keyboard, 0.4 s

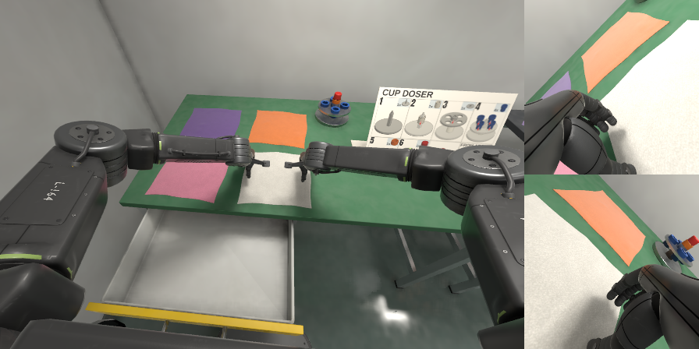R 144 553 471, 0 100 0, 8 0 100, 50, tips 13 8 104, 18 71 105, 3 71 105, -10 71 102, -23 73 92. L -44 553 487, 0 100 0, -9 0 -100, 50, tips 13 -8 105, 18 -70 106, 3 -71 105, -11 -71 102, -23 -73 92. Base. Head 5 50. Camera 1444, 0 77 64, 100 0 0

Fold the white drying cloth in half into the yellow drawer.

R> d3 f17 w3 x1 L> d4 f16 w1
